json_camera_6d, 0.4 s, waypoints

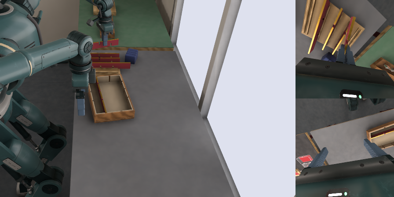R -216 4 1025, -10 77 63, -14 -64 76, 110. L -223 -287 1615, -9 77 63, -46 -60 66, 4. Base. Camera 918, 10 -77 -63
{"right": {"position": [-0.216, 0.004, 1.025], "rotation": [-0.986, 0.010, -0.169, -0.137, -0.636, 0.759], "gripper": 0.110}, "left": {"position": [-0.223, -0.287, 1.615], "rotation": [-0.884, 0.230, -0.407, -0.458, -0.599, 0.657], "gripper": 0.004}, "base": [0.000, 0.000, 0.000]}

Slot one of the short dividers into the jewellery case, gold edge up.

{"right": {"position": [-0.216, 0.004, 1.025], "rotation": [-0.986, 0.010, -0.169, -0.137, -0.637, 0.759], "gripper": 0.110}, "left": {"position": [-0.214, -0.251, 1.573], "rotation": [-0.464, 0.541, -0.701, -0.881, -0.363, 0.304], "gripper": 0.000}, "base": [0.000, 0.000, 0.000]}
